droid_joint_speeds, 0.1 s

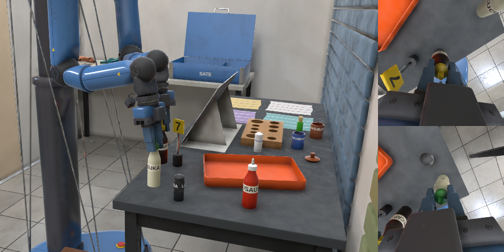R joints 17 -9 113 0 -92 1, 408 -317 165, 20 -7 -98, -31 -95 0, 25. L joints -52 11 91 -2 -90 7, 372 -149 166, 15 -14 -98, -71 -71 0, 25. Torso joints 841. Base. Camera 780 -1366 568, -24 93 -29, 96 26 4

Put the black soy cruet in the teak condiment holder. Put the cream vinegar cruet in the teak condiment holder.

[-0.02, 0.17, 0.33, -0.01, -0.50, 0.02, 0.79, 0.09, 0.16, 0.33, 0.02, -0.50, -0.10, 0.79, 0.000, 0.000, 0.000, 0.00]
